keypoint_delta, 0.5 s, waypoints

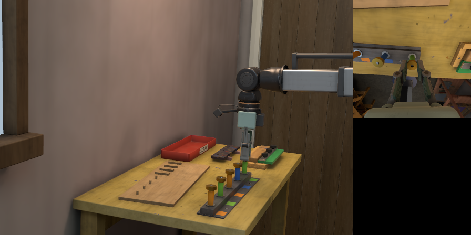R 224 364 1556, 0 100 0, 27 0 96, 23. Camera 1220, 1 17 99, 100 -4 0

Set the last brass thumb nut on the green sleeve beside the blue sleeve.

R499500500520501488482501513
